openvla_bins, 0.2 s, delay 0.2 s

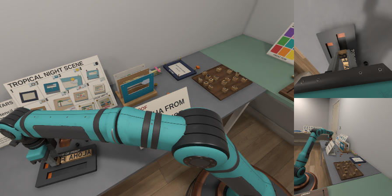R -391 260 591, 10 79 60, -25 -56 79, 24. Base. Camera 632, -6 -68 -73

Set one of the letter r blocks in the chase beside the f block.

129 128 129 128 128 128 0 128 128 128
